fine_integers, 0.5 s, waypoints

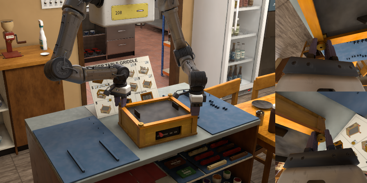R 163 -104 129, 0 0 -100, -85 -53 0, 24. L 433 165 129, 0 0 -100, -85 53 0, 25. Base. Camera 1551 -826 846, -79 47 -38, 51 86 0
16294,-10357,12884,-27421,15280,-16,2403,43261,16491,12906,-15231,27477,86,2474,0,0,0

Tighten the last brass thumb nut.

16166,-10250,12874,-16551,26684,10,15,43229,16537,12897,1488,31351,65,0,-6,-7,-1
